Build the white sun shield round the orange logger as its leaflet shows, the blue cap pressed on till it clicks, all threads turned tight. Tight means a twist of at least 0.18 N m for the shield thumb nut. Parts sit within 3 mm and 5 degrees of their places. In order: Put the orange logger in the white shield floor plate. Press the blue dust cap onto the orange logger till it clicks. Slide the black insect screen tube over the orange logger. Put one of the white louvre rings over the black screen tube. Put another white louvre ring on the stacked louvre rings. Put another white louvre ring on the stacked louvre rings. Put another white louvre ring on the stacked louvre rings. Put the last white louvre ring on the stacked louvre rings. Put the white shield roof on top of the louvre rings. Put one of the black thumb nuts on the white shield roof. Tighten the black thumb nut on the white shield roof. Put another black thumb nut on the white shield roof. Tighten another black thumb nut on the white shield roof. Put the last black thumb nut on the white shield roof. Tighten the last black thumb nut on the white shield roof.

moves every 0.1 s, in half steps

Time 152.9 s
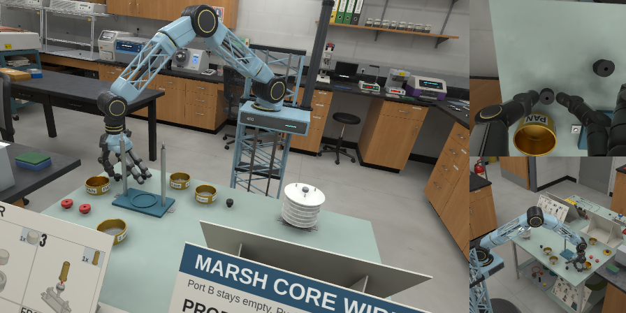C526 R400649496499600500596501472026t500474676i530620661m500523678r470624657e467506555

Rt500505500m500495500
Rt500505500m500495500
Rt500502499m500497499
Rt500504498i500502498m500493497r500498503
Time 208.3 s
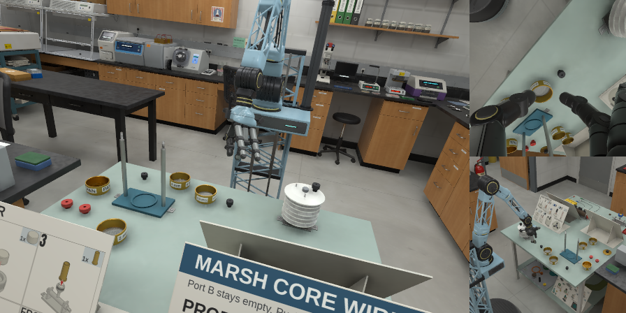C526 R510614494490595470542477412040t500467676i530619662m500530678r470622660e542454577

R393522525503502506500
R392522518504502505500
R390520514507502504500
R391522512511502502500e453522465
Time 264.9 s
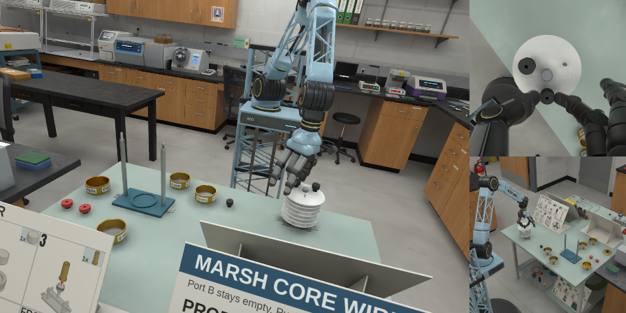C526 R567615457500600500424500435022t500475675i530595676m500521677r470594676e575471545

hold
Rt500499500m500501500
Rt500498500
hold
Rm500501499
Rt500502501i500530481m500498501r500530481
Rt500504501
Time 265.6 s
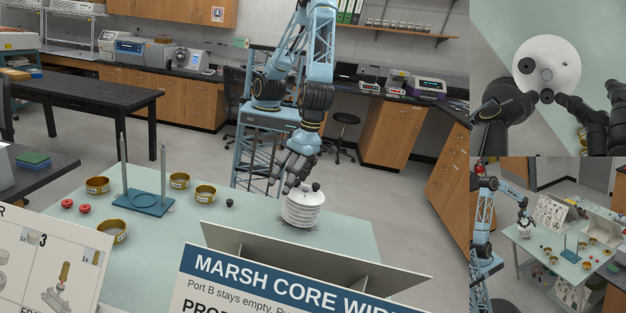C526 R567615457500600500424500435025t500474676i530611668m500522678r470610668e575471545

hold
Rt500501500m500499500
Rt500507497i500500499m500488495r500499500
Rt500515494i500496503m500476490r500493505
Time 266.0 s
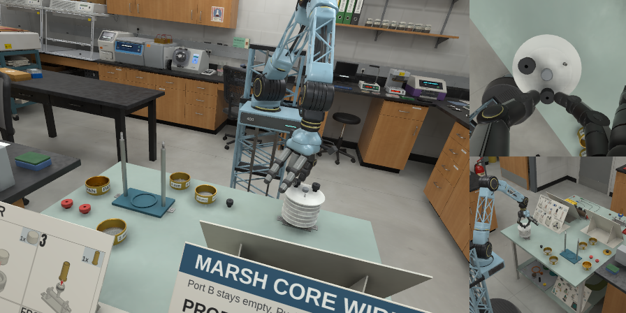C526 R567615457500600500424500435021t500476676i530621660m500520678r470622659e575471545

Rt500521491i500492506m500469485r500492506
Ri500493505m500471486r500492506
R500500500500506500500i500495503m500470486r500492505
R500500500500518500500t500520492i500499501r500492505
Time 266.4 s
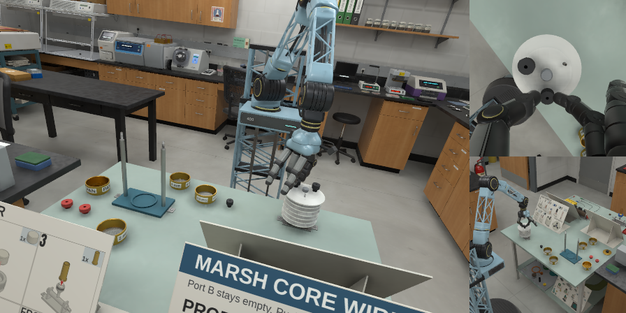C526 R567615457500600500423500437019t500477675i530606671m500519677r470612666e575471545

R500500500500526500500i500501499r500492505
R500500500500530500500r500493504
R500500500500530500500i500501499r500494504
R499500502500530500500i500496502r500494504
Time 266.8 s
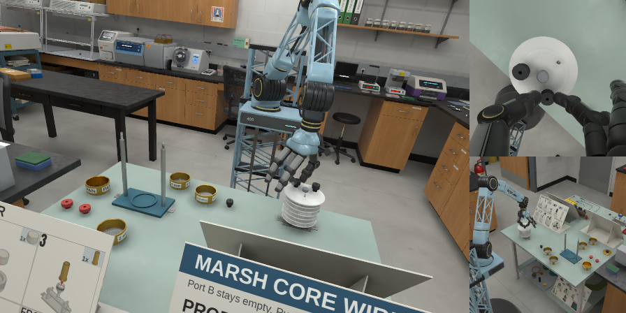C526 R567615456500600500411500454018t500478675i530608670m500519677r470604671e577472545

R498500503500526500500
R498500503500520500500i500494503r500493504
R498502503502514501500t500518493i500495503r500493503
R497502505502512501500i500495503
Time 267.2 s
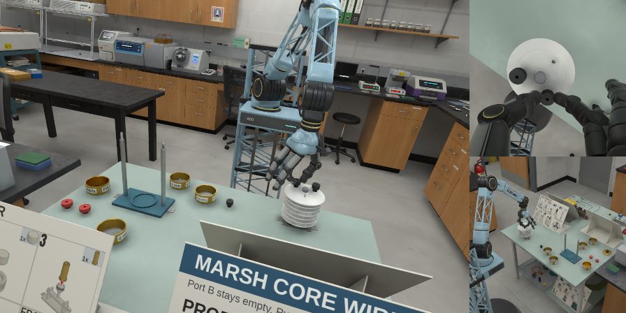C526 R567615456501600500406501465017t500479675i530601674m500519677r470596675e579472545

R497502505500510500500
R499502506499510502500
R499502506499510502500
R500502504502512501500
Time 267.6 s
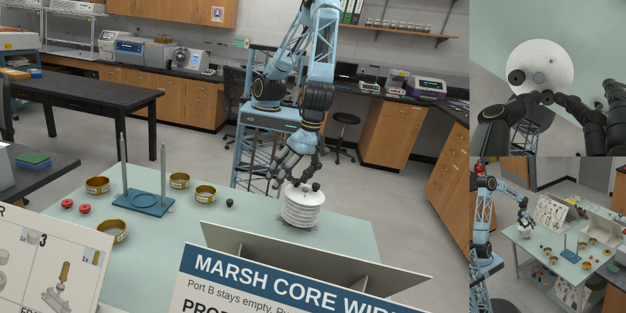C526 R567614456500600499404500471018t500479675i530599675m500520678r470594676e580472546

R498502503502512501500
R497502505502512501500
R499502506500510500500
R497502505500512500500
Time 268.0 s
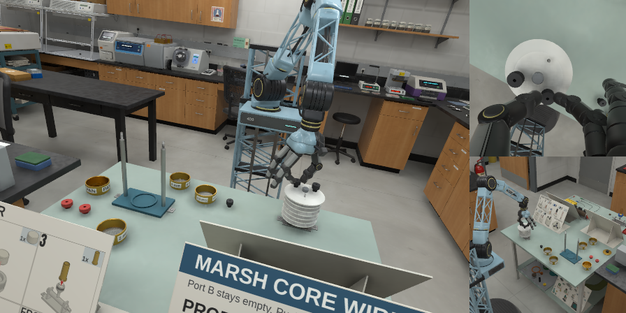C526 R567614457501600500402501478017t500479675i530599675m500519677r470594676e580472545

R498504503500512500500
R501504503502512501500
R501504503502510501500
R501504503500510500500
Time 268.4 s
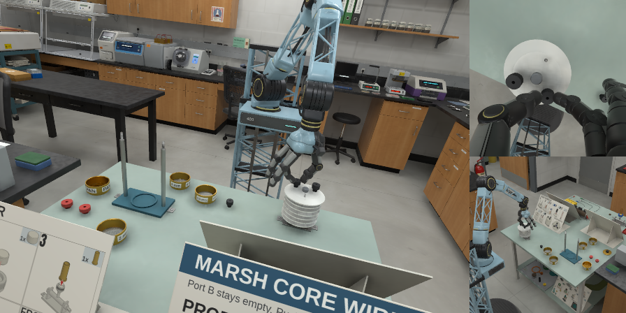C526 R567614457500600500401500485017t500479675i530599675m500519677r470594676e581472546

R501504503500510500500
R501504503500510500500
R501506503500516500500t500515494i500500499m500473488
R501506503500524500500t500511496i500501499m500479491r500503499
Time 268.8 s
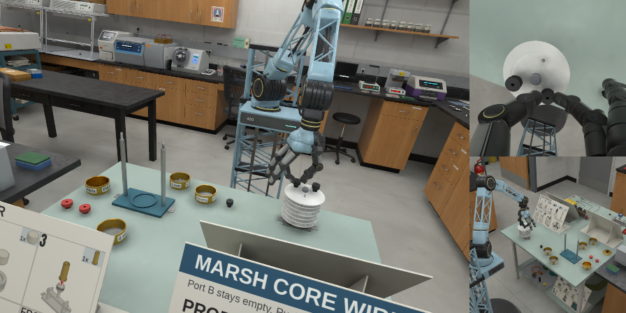C526 R567614457500600499400500494016t500479675i530598675m500518677r470594676e582472546

R501506503502528501500t500507497i500502498m500484494r500506498
R501508503502530501500t500504499i500505497m500491497r500509496
R500508504500530500500t500501500i500509495m500495498r500511494
R501508505501530498500i500511494r500511493
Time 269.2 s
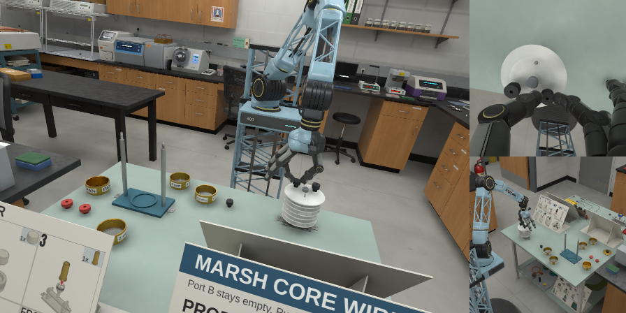C526 R567614456500600499401500515016t500479675i530605671m500518677r470605671e584473546

R501506505503524499500i500510494r500510494
Ri500507495r500507495
Ri500505497m500494499r500505497
hold
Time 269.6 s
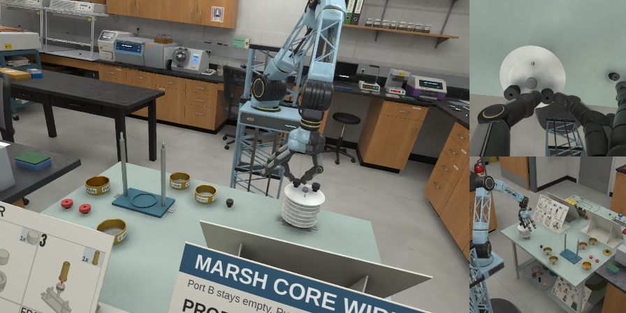C526 R566614457500600500403500523017t500479675i530615665m500519677r470614665e586473546

R502508504500500500500
Ri500503498r500501499
Ri500504497
R500500500500500500500
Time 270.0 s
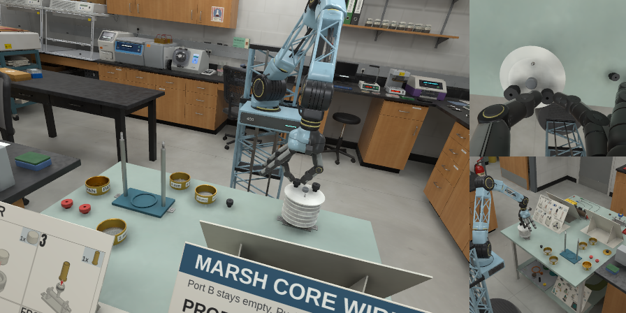C526 R566614457500600500403500522017t500479675i530618663m500519677r470615664e586473546

hold
hold
Rm500494498
hold
R500500500
hold
hold
hold
R500500500
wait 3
R502506504
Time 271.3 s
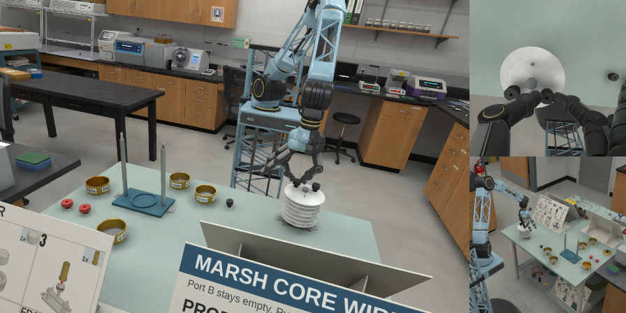C526 R566613456500600500403500522016t500479675i530619662m500517677r470616664e586473546

R504510505t500501500m500498500
Rt500499500m500501500
hold
R502508504t500498500m500501500
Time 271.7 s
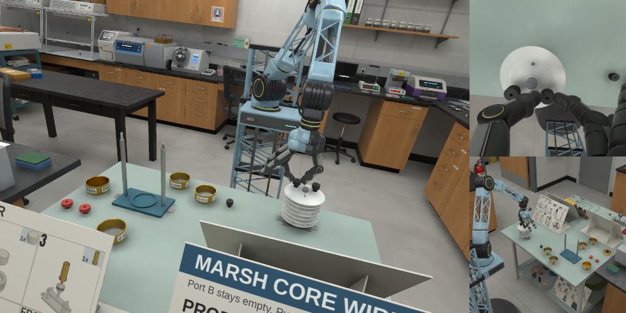C526 R566614456500600499403500522018t500478675i530619662m500519677r470616664e586473546

Rt500498500
Rt500497500m500502500
Rt500495500m500503500
hold
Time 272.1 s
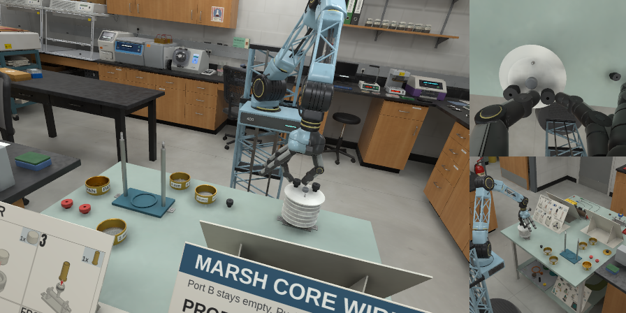C526 R567615457500600500403500522026t500474675i530619662m500523677r470616664e586473546

Rm500503500r500501499
R499502502500498500500i500503497m500503501r500505496
R499502502500490500500t500499501i500504496r500507495
R499502502500476500500t500499501i500504496m500502501r500507495
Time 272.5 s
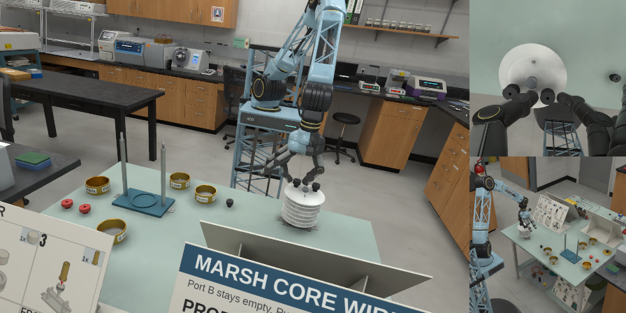C526 R567615457500600500402500518031t500472675i530622659m500526678r470622659e586473546

R500500500500452500500i500503497r500504497
R500500500500424500500i500502498
R500498500500406500500r500501499
R500500500500398500500
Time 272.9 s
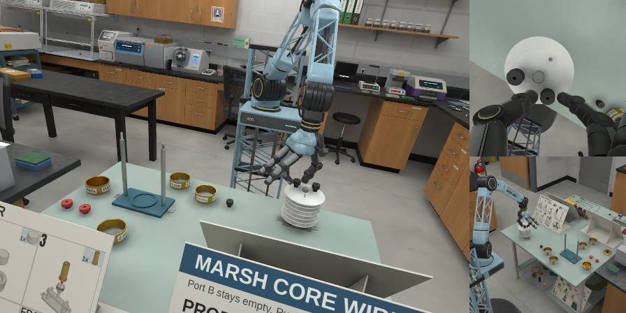C526 R567615457500600500407500464032t500471676i530624657m500526678r470624658e580472545

R500500500500398500500
R500500500500398500500
R498498499500404500500t500501500
R500500500500428500500m500499500
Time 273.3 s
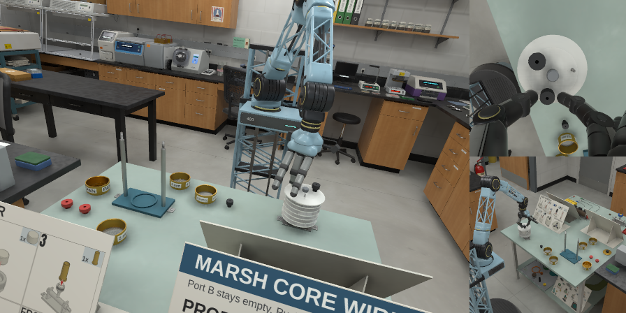C526 R567615457500600500452500412032t500471676i530624657m500526678r470623658e571470545

R500504500500450500500
R500504500500464500500t500504499i500498502m500493498r500500499
R500502500501472498500t500501500i500501500m500499500r500502498
R498500499501486498500r500503497
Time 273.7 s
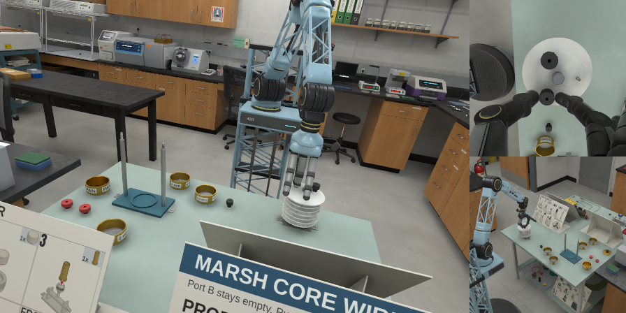C526 R567616457500600500475500403027t500473676i530625657m500523677r470621660e568470544

R500502500r500503497
R500500500500500500500r500504496
R499500502
hold
hold
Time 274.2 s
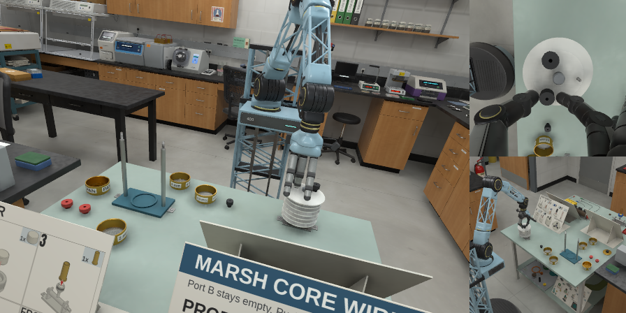C526 R567616457500600500475500403029t500473676i530625656m500525678r470621660e567470544

Rt500502500m500498500r500504497
Rt500505500m500495500
R500500500500502500500
R500500500500504500500t500499500m500495500
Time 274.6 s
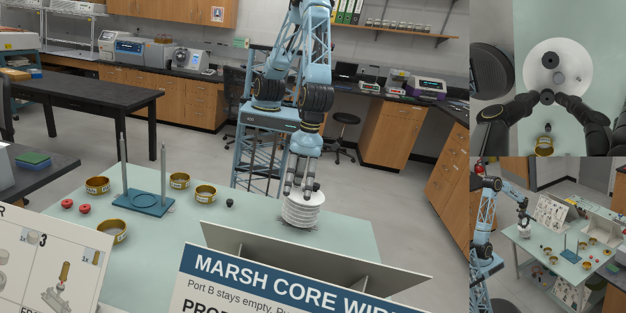C526 R567616457500600500474500403023t500475676i530625657m500521678r470624657e567470544

R500500500500508500500t500504499i500499501m500495499
R500500500500514500500t500512496i500496504m500484494r500496504
R500500500500522500500t500520493i500493506m500474488r500493506
R500500500500530500500t500522491i500491507m500470485r500493506
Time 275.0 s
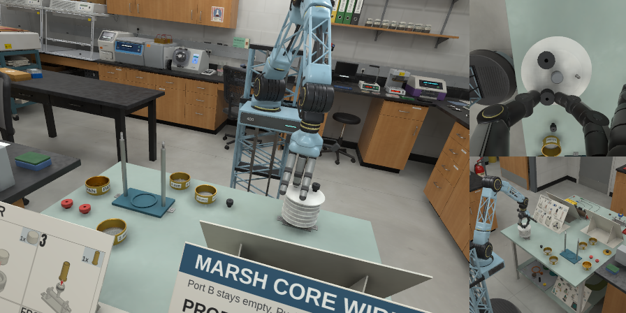C526 R567616457500600500463500407020t500476676i530619662m500520678r470620661e568470544

R500500500500534500500t500522491i500490508m500469485r500492506
R500500500500536500500i500493505r500492506
R500498500500536500500r500492506
R500498500500534500500i500498501r500492505
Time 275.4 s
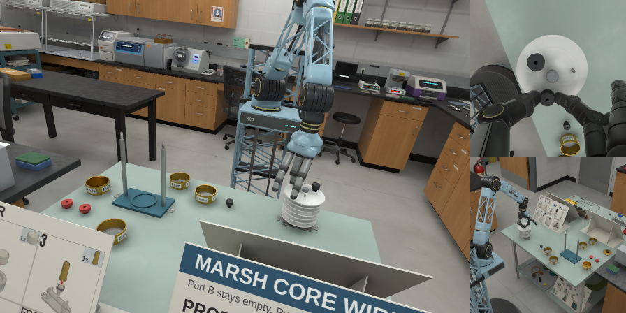C526 R567616457500600500441500419019t500477675i530609669m500519677r470611668e571471544

R499498502500534500500i500496502r500492505
R500498500500534500500i500495503
R500500500500536500500i500494503r500493504
R498500499500534500500i500494503e522504501
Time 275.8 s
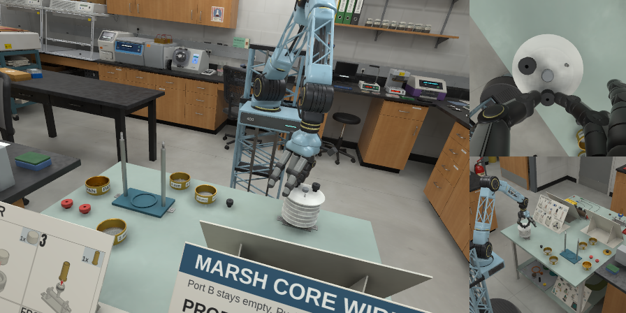C526 R567616457500600500424500435019t500478675i530603673m500519677r470602673e573471545

R498500499500526500500
R500500500500518500500i500495502r500497501
R500500500500514500500
R500500500500496500500i500495502r500498501
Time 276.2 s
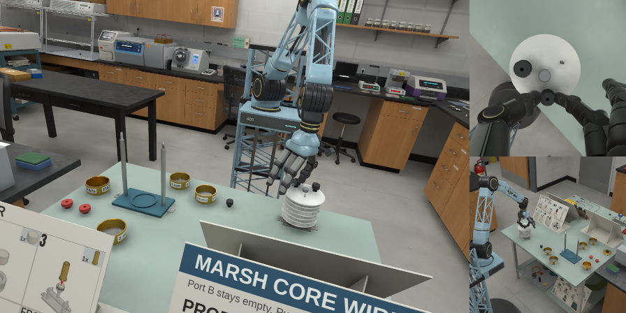C526 R567616457500600500417500444019t500478675i530597675m500519677r470598675e576472545

Rr500496501
hold
hold
hold
R498500499500500500500t500511496m500482493
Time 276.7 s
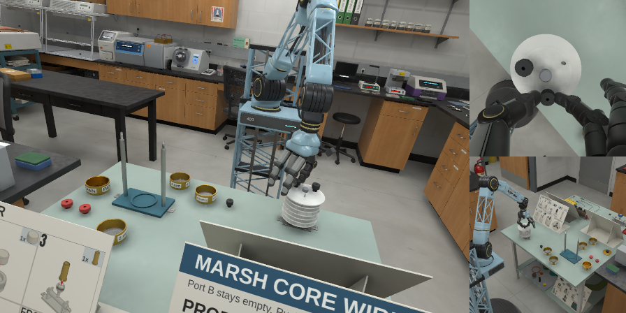C526 R567616457500600500420500440019t500478675i530595676m500519677r470594676e576471545

Rt500501500m500498500
Rt500499500m500501500
R500500500
Rt500500499m500501500
Rt500500499
Rt500497500m500503500
Rt500496500m500504500
